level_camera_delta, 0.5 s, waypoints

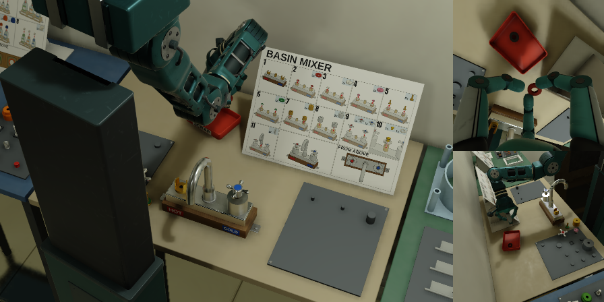R -3 1256 1374, 0 100 0, 92 0 -38, 24, tips 0 -16 132, 19 11 137, -19 11 136. Base. Camera 1383, 0 73 68, 100 0 0

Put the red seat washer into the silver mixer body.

R500500500500500500485t500499500i489494493m510494493 B448500500
